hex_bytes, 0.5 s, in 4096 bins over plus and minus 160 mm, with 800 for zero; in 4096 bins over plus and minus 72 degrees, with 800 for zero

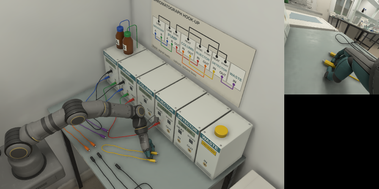R 37 1165 828, 46 88 -9, -19 0 -98, 7, tips 15 26 90, 15 54 91, 5 37 62. Base. Camera 1163, -1 68 73, 100 1 0

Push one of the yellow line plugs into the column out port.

800800800800800800F1C8047EB7F48007E38038008007F2800800800
